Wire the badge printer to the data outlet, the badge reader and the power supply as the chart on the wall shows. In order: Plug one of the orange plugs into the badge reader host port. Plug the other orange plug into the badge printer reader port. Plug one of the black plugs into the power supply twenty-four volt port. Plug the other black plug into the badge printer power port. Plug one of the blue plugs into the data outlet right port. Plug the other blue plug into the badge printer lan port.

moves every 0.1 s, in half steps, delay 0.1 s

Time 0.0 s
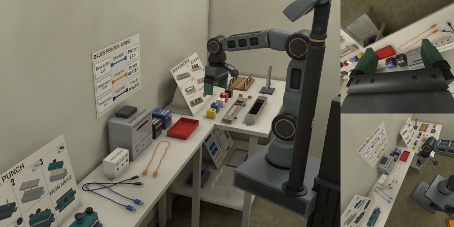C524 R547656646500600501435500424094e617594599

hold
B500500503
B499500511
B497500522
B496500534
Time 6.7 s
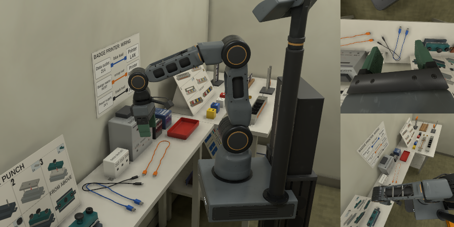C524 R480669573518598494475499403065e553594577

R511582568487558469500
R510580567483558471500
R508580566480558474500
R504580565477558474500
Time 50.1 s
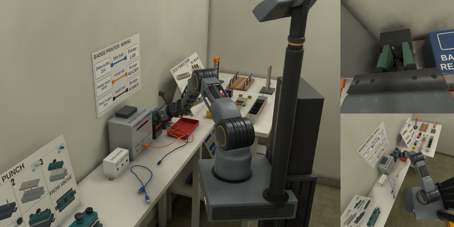C524 R473722723416542533537499593024e535645647

R500500500
hold
hold
hold
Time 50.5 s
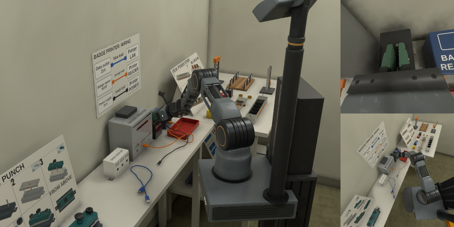C524 R473722723416542533537499593011e535645647

hold
R503494500
R508484496
R523472490
R541466484
R566466476497500500500
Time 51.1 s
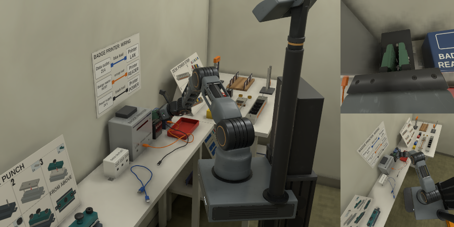C524 R475719722416542534537499593010e536641645

R584472470497502500500
R589490469500504500500
R580512475500504500500
R555536486
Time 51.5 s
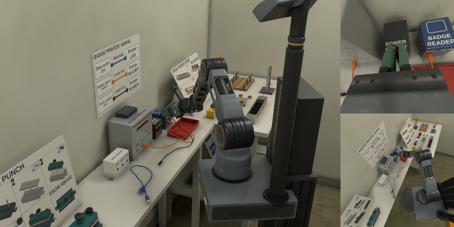C524 R491714716416542535538500592010e544631642

R528554497498502499500
R499562507
R483560512500502500500
R480552509
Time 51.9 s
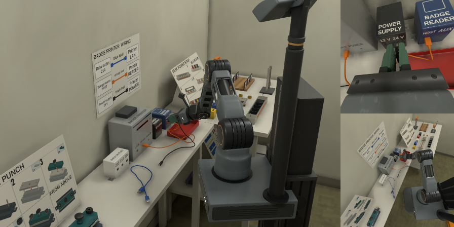C524 R498724715417543536540500592010e547636645

R485540506
R492528504
R496518502
R497508500
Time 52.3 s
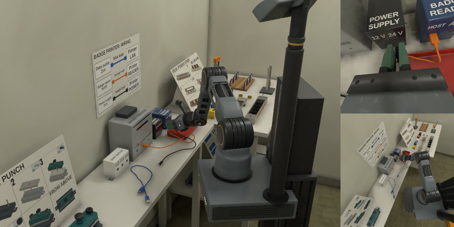C524 R495733716417542536540501591010e545644649

hold
hold
hold
R496504502500502500500
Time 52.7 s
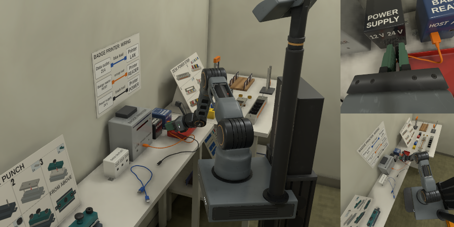C524 R494734716417543536540500591010e545645649

R491506505
R487506507
R487502507
R489500504
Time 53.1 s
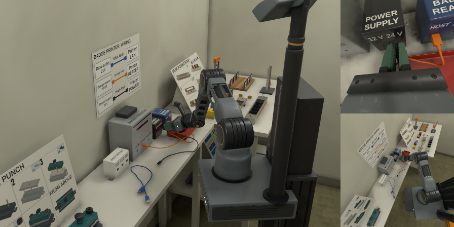C524 R492735718417543537541501591010e544646649

R492500504
R493500502
R493500502
hold
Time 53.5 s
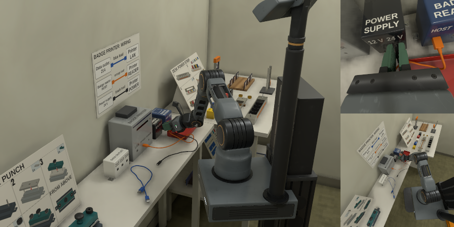C524 R491735718418543537541500591010e543647649

R496500502
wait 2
R492500504
R488500506
R484500507
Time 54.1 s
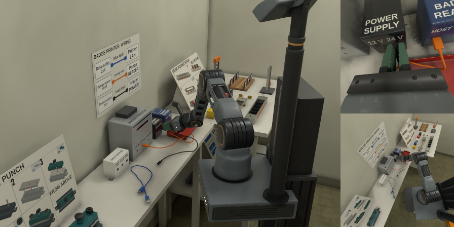C524 R490735718418543537541501591010e542647649

R481500508
hold
hold
hold
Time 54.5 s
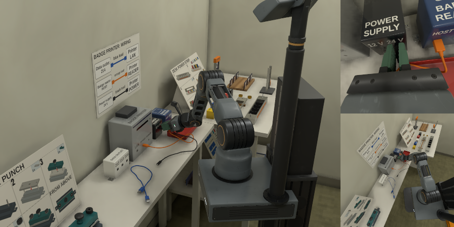C524 R489735719418543537541501591010e541647649

hold
R499498502
R503498500
R504498498
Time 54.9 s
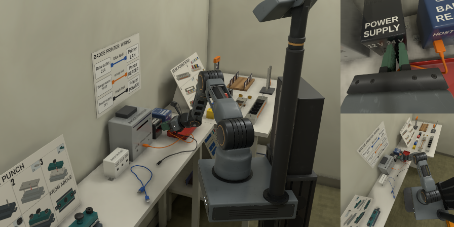C524 R489735719418543537541501591010e541647649

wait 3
R503498500500500500524
R502498501
R500498500
hold
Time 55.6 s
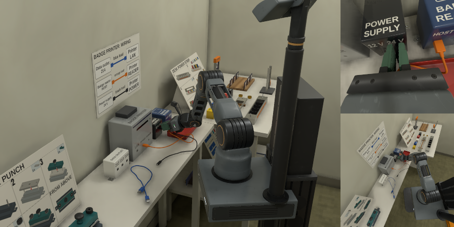C524 R489735719417542537541501591010e542647649

hold
hold
hold
hold
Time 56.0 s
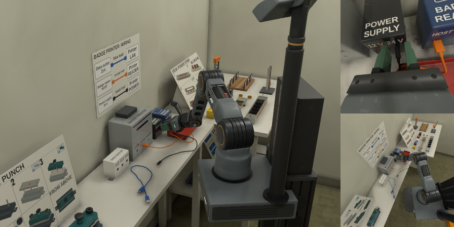C524 R489735719418542537541500591034e542647649

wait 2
R501492498
R504482495
R509470486501494498500
R507466472501486498500
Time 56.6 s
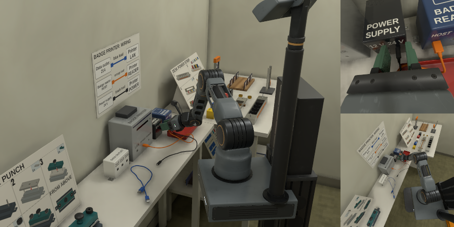C524 R489733719418542537541500591034e542645649

R502468453500474500500
R498476432500462500500
R493488410500446500500
R489500393500436500500
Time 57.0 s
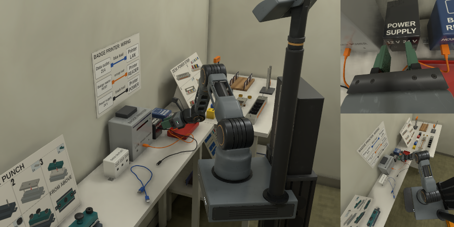C524 R490727709413543523525499597034e544639646

R488508385499430502500
R489510383499430502500
R492510383500428500500
R492510383500428500500
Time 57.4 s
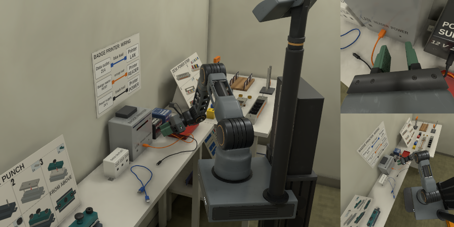C524 R488728686412543480478499598034e543639646

R493510384498428499500
R494510387498430499500
R496518399500438500500
R497528415499446502500
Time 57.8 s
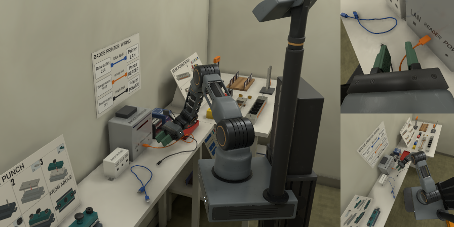C524 R486729662433543440433500575034e535640644

R498534439497460500500
R499536460498474499500
R501532480
R501526493500496500500
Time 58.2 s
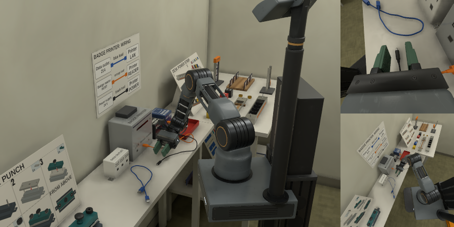C524 R485736648453543422414500552034e528645644

hold
R500504500
hold
hold
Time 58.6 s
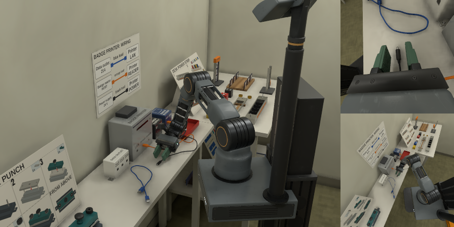C524 R486739648455542422413500550034e527647644

R500502500
R500506497
R499510494500498500500
R499510494
R501510496
